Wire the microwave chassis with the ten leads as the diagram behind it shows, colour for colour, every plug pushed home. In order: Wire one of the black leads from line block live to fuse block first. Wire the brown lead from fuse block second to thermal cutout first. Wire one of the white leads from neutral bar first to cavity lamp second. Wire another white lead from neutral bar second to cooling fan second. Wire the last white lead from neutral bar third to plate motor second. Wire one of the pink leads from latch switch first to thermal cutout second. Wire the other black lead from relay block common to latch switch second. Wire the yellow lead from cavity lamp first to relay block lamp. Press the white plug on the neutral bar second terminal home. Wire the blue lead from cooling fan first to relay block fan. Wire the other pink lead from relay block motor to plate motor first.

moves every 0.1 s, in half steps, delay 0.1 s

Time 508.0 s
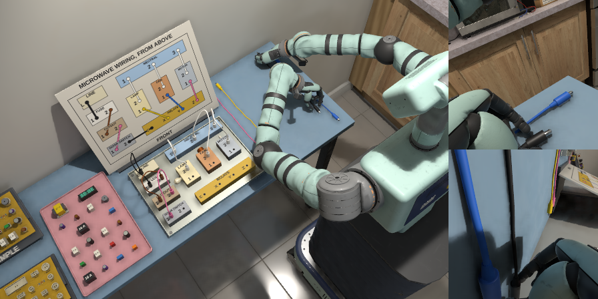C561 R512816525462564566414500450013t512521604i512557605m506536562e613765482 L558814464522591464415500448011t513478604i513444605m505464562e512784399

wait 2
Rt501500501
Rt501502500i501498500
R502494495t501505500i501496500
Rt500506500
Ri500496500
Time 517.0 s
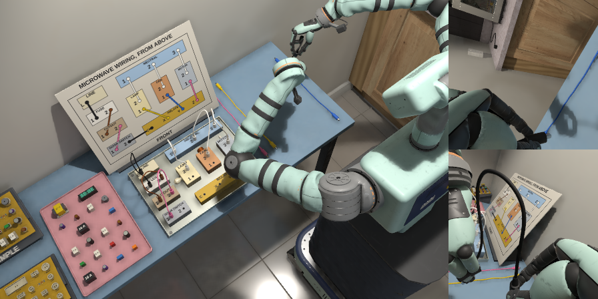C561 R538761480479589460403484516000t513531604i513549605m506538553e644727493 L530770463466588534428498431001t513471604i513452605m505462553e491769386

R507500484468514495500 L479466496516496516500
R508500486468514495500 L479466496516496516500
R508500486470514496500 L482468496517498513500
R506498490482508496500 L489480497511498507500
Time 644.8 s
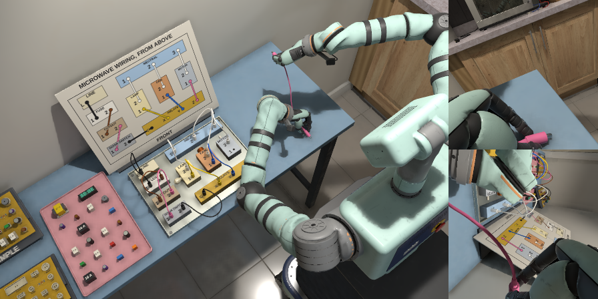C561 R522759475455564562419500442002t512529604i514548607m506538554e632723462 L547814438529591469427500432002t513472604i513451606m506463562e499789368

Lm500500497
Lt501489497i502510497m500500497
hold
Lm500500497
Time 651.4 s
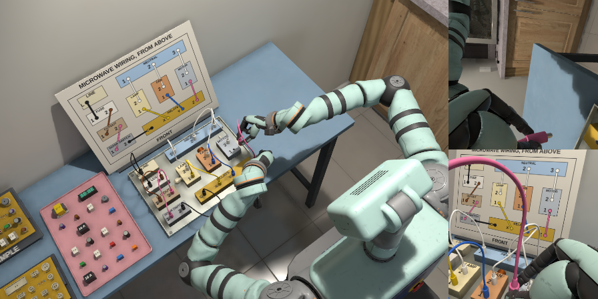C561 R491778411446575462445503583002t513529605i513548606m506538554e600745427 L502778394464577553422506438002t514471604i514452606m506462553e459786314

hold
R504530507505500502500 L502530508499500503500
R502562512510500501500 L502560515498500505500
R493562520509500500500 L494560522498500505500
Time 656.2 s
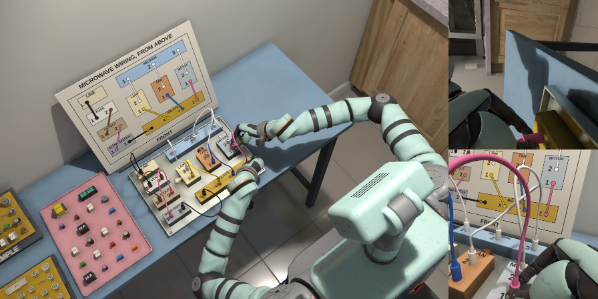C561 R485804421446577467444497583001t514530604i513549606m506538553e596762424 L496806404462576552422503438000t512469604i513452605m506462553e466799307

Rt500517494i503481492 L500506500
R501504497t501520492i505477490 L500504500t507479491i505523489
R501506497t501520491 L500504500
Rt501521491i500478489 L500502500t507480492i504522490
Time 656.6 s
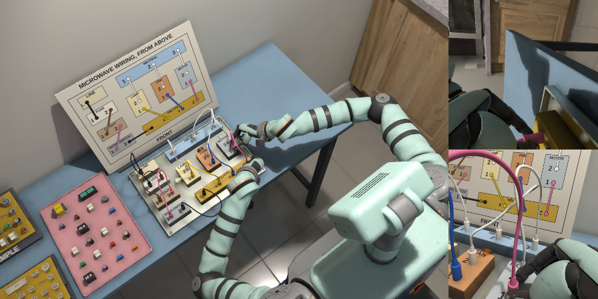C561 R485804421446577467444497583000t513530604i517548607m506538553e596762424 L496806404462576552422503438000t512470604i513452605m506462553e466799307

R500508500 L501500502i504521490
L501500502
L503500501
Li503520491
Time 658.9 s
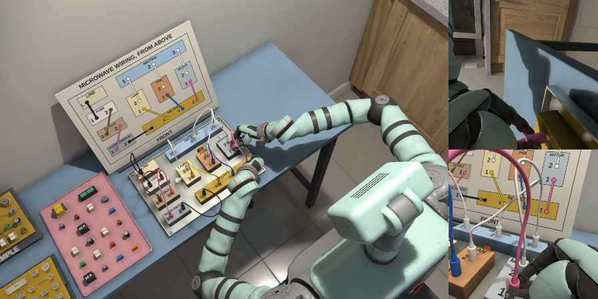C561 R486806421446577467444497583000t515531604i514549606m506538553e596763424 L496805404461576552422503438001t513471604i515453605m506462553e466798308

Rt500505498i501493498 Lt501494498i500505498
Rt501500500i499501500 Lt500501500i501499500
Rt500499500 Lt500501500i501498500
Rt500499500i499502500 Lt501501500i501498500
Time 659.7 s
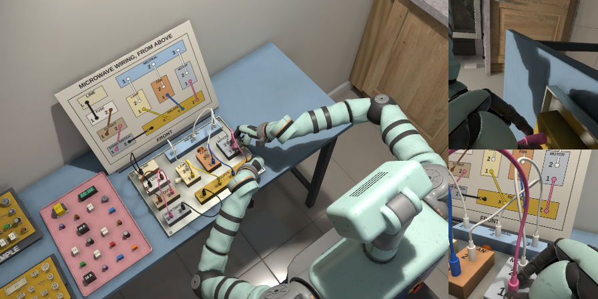C561 R486806421446578467444497583005t515527604i514552607m506538553e596763424 L496805405462576552422503438007t513475604i515449605m506462553e467798308

Rt499501500m500499505 Lt500501500i499498500m500501506
R502492499i499500499m500500505 L502494496i499499500m500500505
R510476506t498500500 L509476488t500499500
R520454512t499496501i500502500m499501503 L516454479
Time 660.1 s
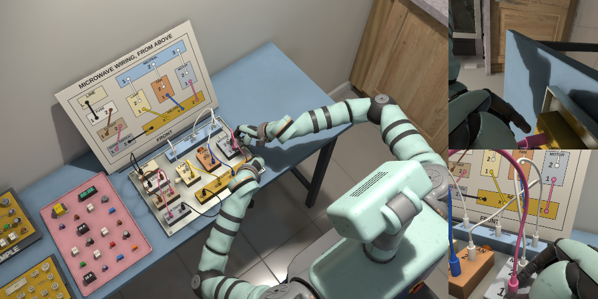C561 R486805421446578467444497583006t514526604i513554606m506537557e596763424 L496805405462576552422503438011t513478604i514444605m506464560e466798308

R525434511m499500502 L517436477
R524422510i500502500 L518422478e485470527
R518420508502498499500t500499500m500500502 L516420479497500499500e485464534
R516424507505494497500t500499500i500501500 L515424482496500498500t500504500i500496500
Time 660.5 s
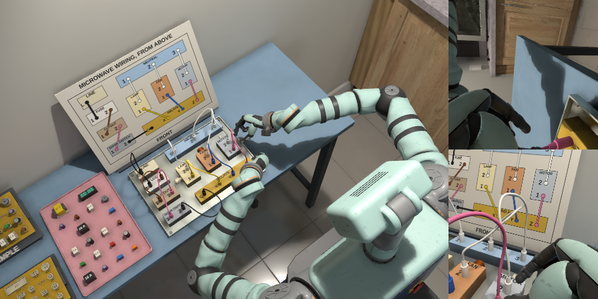C561 R490792424446578467445497583011t513523605i513556606m505537560e601754427 L499792400461576552422503438011t513478604i513444605m506463562e464794311

R515430506510490497500t500493500i500507500e512442505 L514432485493500495500t500507500i500493500m499500501
R513438502511488496500t500492500i500508500 L514438485490500494500
R512450500515486494500m500499501 L516450484488500491500
R509462500521482493500 L517464486486502487500
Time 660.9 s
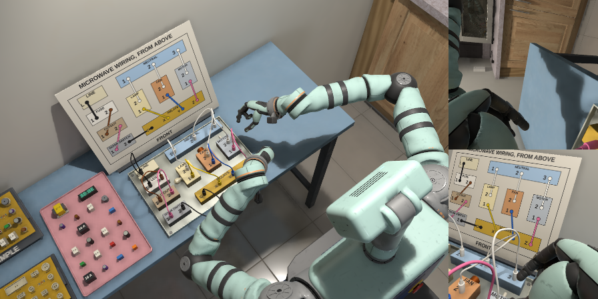C561 R493777426450581469439493579018t513518605i513561606m505538561e604741428 L503777397464580548422502438019t513483604i513438605m505463562e459783319

R507472496525478491500 L516474488483502487500
R506480494525476491500 L516480488481502488500
R506482494525476491500 L516484488481502488500
R507480496525476491500 L516484488480500486500
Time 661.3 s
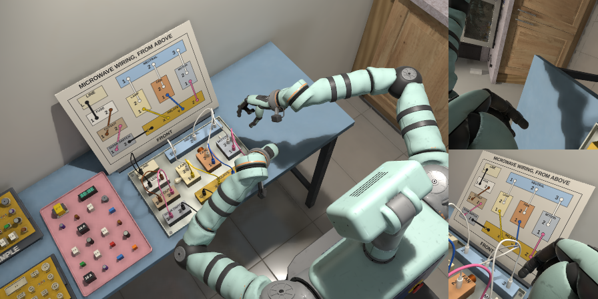C561 R495771426460589477427484566023t513515605i513564606m505537562e605735428 L507771394472588538421502438021t513484604i513437605m505463562e457773323

R507482496526476490500 L516482488480500486500e501478513
R506482494526476490500 L517482486480502486500
R506482494525476491500 L518484487482502485500
R506482494525476491500 L516484488482502485500
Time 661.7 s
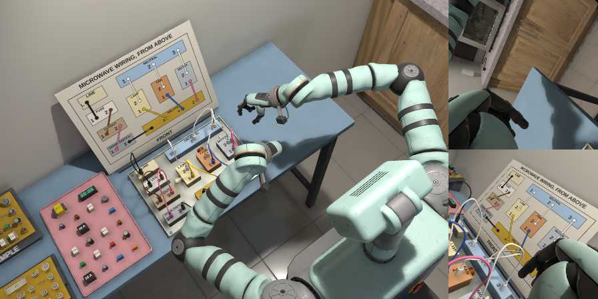C561 R497768426470595489415479548023t513515605i513564606m505537562e604731427 L511768391482595524421501439022t513484604i513437605m505463562e456767326

R506484494527476491500 L516484488480502486500
R506484494527476491500 L516484488481500488500
R508482493525476491500 L516484488481500488500
R508482493525476491500 L516484488480502486500
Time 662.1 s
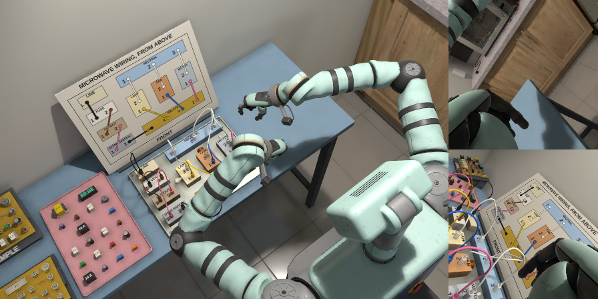C561 R498765425478597504406477526023t513515605i513564606m505537562e604728426 L514766388493599510420500439022t513484604i513437605m505463562e456762328

R506482494526476490500 L518486487482502485500
R507482496526476490500 L518486487482500485500
R508484493525476491500 L515484487480502486500
R508484493525478491500 L515484487481502488500e506496510
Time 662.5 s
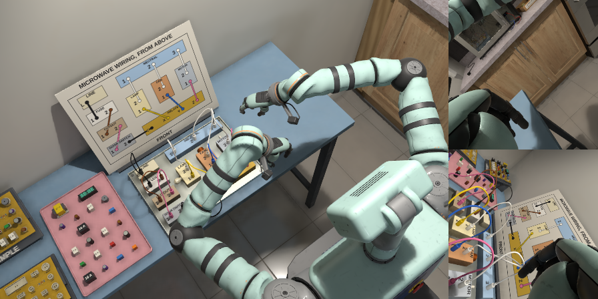C561 R500762425483597520402482504023t513515605i513564606m505537562e604725426 L519763386504600495420500440022t513484604i513437605m505463562e456758330

R509484495527478491500 L516486488481500488500
R509484495526476490500 L516486488482500485500
R509484495526476490500 L518486487482502485500
R508484493525476491500 L518486487480502486500
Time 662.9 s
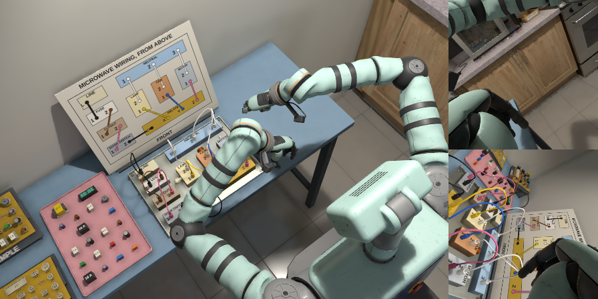C561 R502759425485592536402490483023t513515605i513564606m505537562e604723425 L522760383514597481419500441022t513484604i513437605m505463562e457757332

R508484493525476491500 L516486488480502486500
R508484493525478491500 L516486488483502487500
R505490497516488496500 L509490492489500493500
R502494496504496500500 L502496496
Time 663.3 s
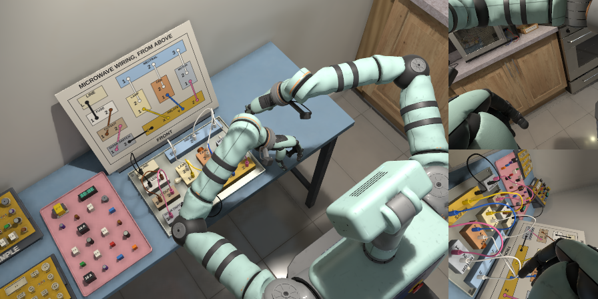C561 R503756425483585550406502465023t513515605i513564606m505537562e604721425 L526757380524591467418500442022t513484604i513437605m505463562e458755333

R501496497 L501498497
hold
hold
hold
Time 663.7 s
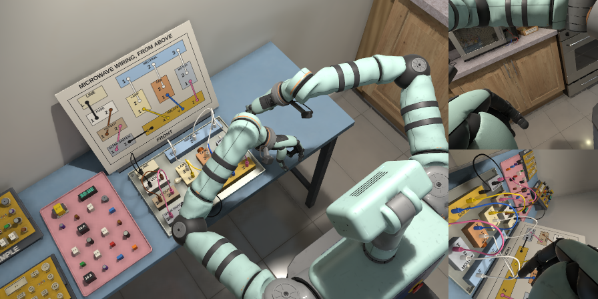C561 R503755425483584552407503463023t513515605i513564606m505537562e604721425 L527757380525591465419500442022t513484604i513437605m505463562e458755333

hold
R500498496
hold
hold
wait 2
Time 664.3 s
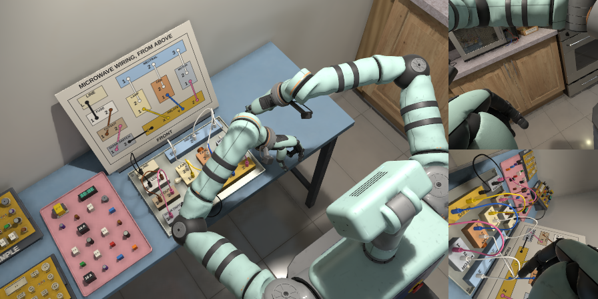C561 R503755424483584551407503463023t513515605i513564606m505537562e604721425 L527757380525591465419500442022t513484604i513437605m505463562e458755333

hold
hold
hold
hold
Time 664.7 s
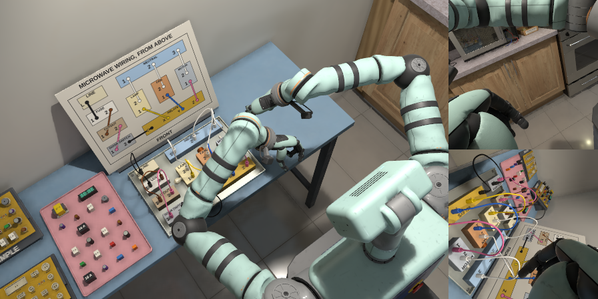C561 R503755424483584551407503463023t513515605i513564606m505537562e604721425 L527757380525591465419500442022t513484604i513437605m505463562e458755333

hold
hold
hold
hold
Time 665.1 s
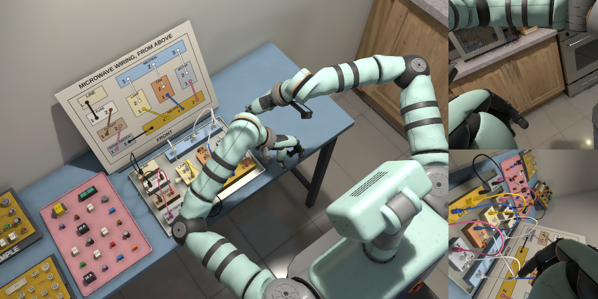C561 R503755425483584551407503463023t513515605i513564606m505537562e604721425 L527757380525591465419500442022t513484604i513437605m505463562e458755333

done
